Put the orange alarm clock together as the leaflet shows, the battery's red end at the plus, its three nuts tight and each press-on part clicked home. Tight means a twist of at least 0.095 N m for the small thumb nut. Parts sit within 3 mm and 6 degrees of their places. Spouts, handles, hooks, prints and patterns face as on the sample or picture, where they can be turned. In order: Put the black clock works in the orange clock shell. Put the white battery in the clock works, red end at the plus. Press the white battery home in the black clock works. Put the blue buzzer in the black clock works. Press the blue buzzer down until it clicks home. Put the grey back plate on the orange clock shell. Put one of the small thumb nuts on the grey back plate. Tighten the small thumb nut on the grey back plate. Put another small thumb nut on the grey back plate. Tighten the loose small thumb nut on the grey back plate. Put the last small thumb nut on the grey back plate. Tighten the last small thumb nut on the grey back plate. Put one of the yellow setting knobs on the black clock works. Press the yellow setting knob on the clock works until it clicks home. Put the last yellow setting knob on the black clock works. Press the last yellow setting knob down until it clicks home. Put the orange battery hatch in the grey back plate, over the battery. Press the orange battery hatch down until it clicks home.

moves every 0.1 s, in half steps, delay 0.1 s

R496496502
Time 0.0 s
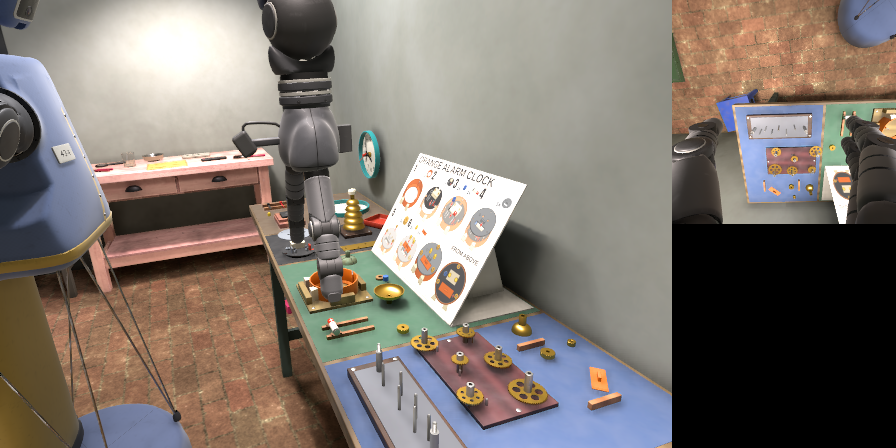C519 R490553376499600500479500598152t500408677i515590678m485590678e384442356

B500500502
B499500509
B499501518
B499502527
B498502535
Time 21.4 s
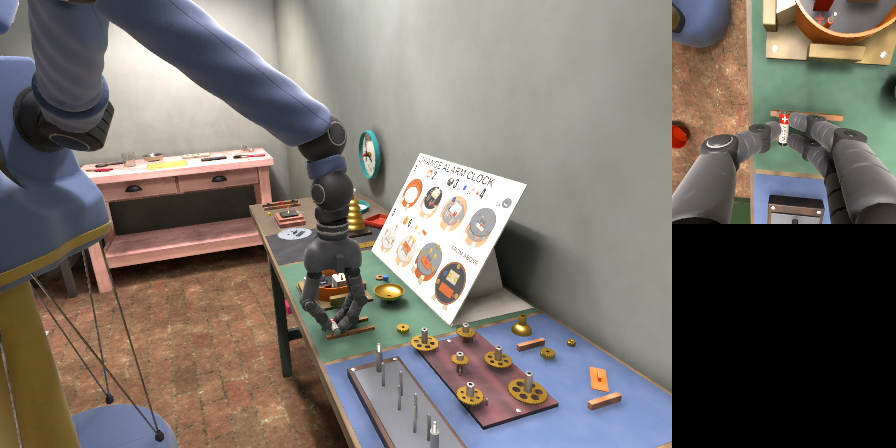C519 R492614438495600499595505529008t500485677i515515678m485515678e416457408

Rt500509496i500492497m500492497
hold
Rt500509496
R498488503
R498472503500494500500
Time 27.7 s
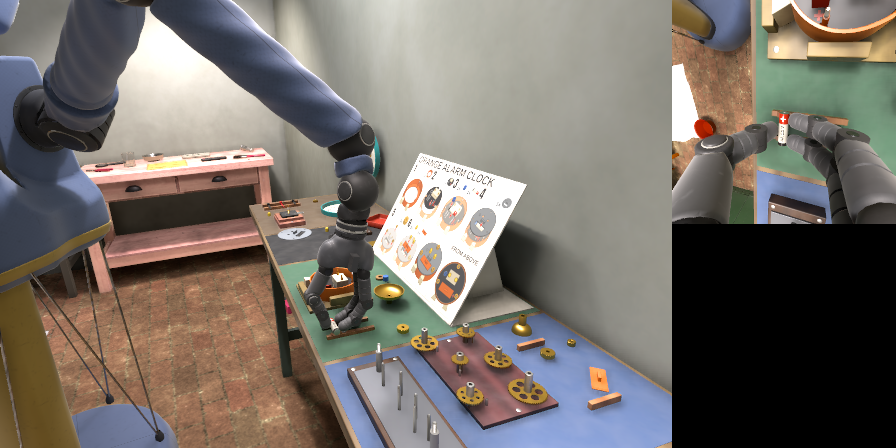C519 R492614438478597493593523528011t500481676i515515676m485515676e430457419

Rm500507504
Rt500504500i500501502m500506503
Ri500499502m500505502
Rt500504500m500504502
Rt500504500i500498501
R494506501t500499500i500498501
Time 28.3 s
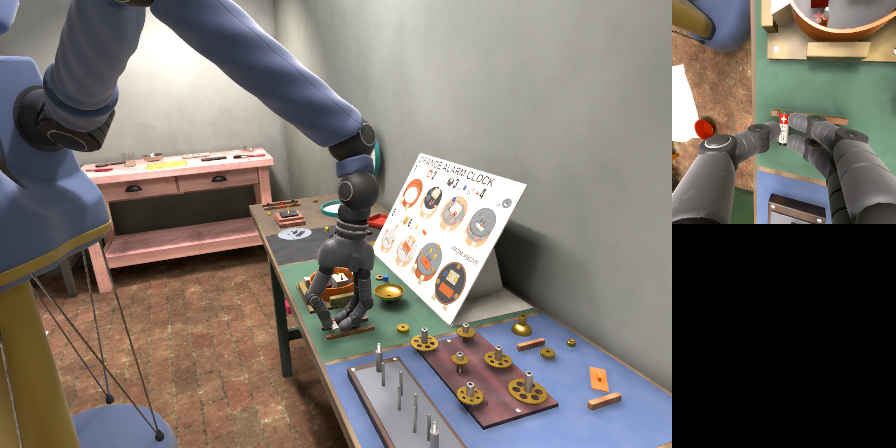C519 R493614438478597493593523528007t500485677i515514677m485515676e430458419

Rt500499500
Ri500497501
hold
hold
Ri500497501
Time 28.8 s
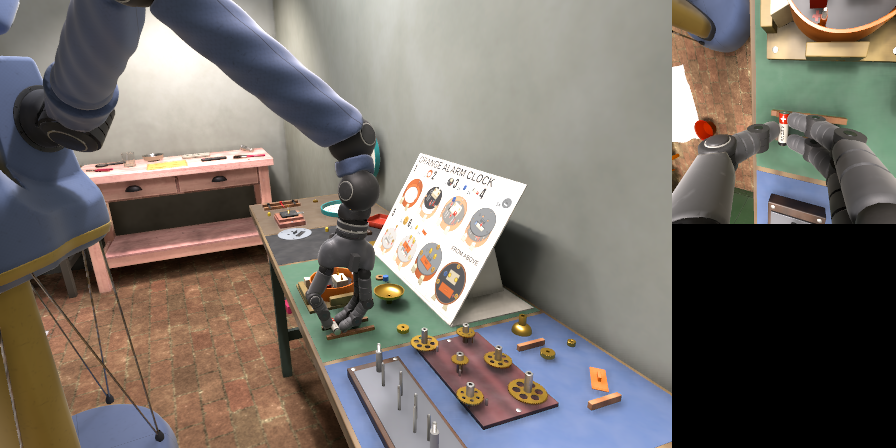C519 R493614438478597494593523528008t500483677i515513677m485515677e430458419

Rt500504499i500499500m500501501
Rt500505498i500498499m500499500
Rt500505498
hold
Ri500497500
hold
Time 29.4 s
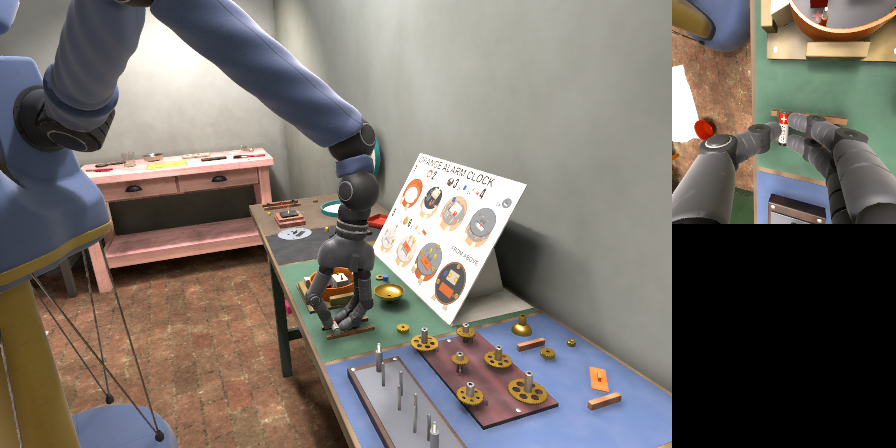C519 R493614438478597493593523528006t500485676i515514677m485514676e430458419

hold
R493502499504500488500
R490500497507500475500
R485498496509500466500
R487500497510500465500
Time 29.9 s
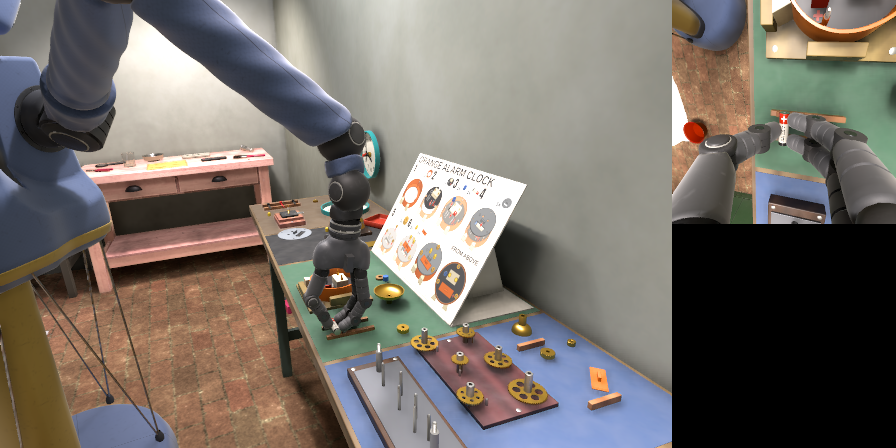C519 R492614438490599497595510529006t500486676i515514677m485515677e417456409

R488500499510500467500
R492500501509500472500
R495500504506500482500e454524462
hold
hold
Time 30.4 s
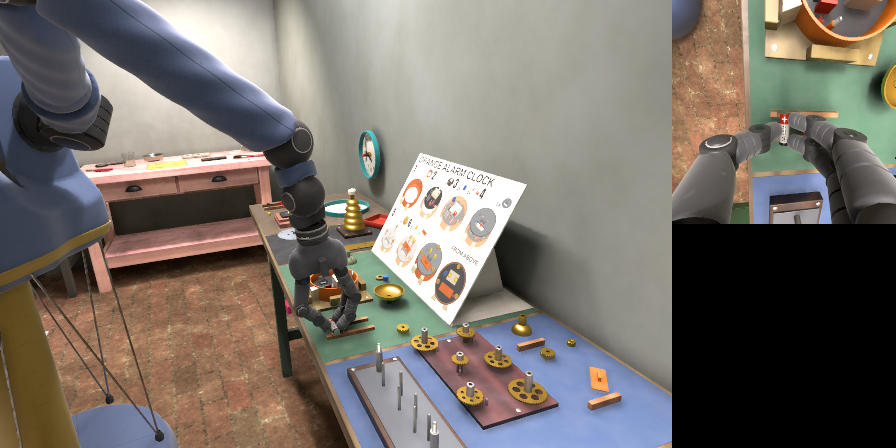C519 R491614438514599504595485529006t500486676i515514678m485515677e401459398

hold
R499496502
hold
R499498502
hold
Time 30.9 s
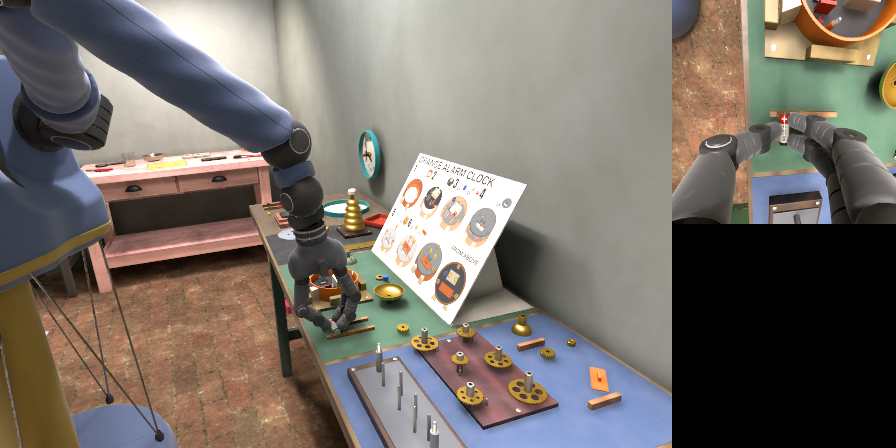C519 R491614438514599504595485529006t500486676i515514678m485515677e401459398

Rt500502500
Rt500501500i500499500m500499500
R499500502t500499500i500501500m500501500
Rt500498500i500502500m500502500
Rt500497500i500503500m500503500
